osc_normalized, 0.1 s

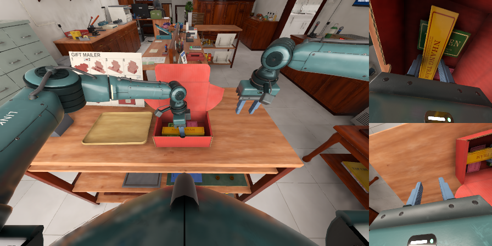R 480 -234 173, 14 1 -99, 1 100 1, 41. L 498 9 38, 0 -10 -99, 100 1 0, 40. Base. Head 0 46. Camera 110 0 480, 70 0 -71, 0 -100 0

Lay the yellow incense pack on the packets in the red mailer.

[0.000, 0.000, 0.000, 0.000, 0.000, 0.000, -0.03, 0.000, 0.000, 0.000, 0.000, 0.000, 0.000, -0.05, 0.000, 0.000, 0.000, 0.000, 0.000]
